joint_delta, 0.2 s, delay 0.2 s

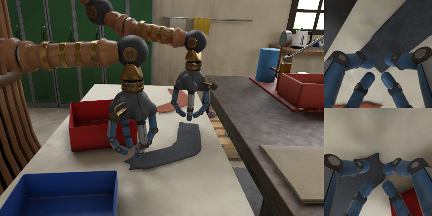R joints 35 7 -42 90 5 -95 -119, 581 -223 58, 0 1 -100, -59 81 1, 40, tips 0 -34 177, 26 0 177, 0 26 177, -26 0 177. L joints -11 31 -6 52 3 -84 108, 738 76 57, 0 0 -100, 3 -100 0, 33, tips 0 31 176, 22 0 175, 0 -22 175, -22 0 175. Torso joints 611. Camera 740 -857 442, -11 92 -36, 99 13 3

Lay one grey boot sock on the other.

R500499500503499498500499t500503501i505500502m500505502r495500502 L500499500504500498500512t500501503i510500504m500490504r490500504
